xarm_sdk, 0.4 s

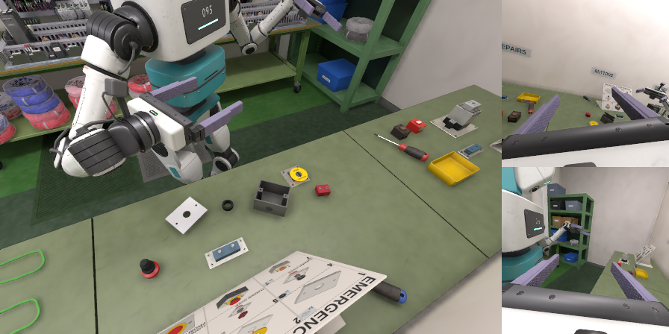R 323 -248 359, 18 98 -7, 98 -18 -5, 128. L 416 307 391, 67 -74 -7, -65 -63 41, 128. Base. Camera 599 -613 638, -28 59 -76, 89 46 3
right.set_servo_cartesian([322.6, -247.5, 358.9, -147.0, -85.2, 46.7])
right.set_gripper_position(850)
left.set_servo_cartesian([415.5, 307.5, 391.3, 99.0, -65.3, 34.2])
left.set_gripper_position(850)
base.move(0.0, 0.0, 0.0)

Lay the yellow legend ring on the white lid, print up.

right.set_servo_cartesian([327.0, -248.1, 356.9, -143.9, -85.0, 43.6])
left.set_servo_cartesian([421.2, 306.2, 389.3, 99.5, -65.0, 33.9])
base.move(87.7, -5.4, -7.4)
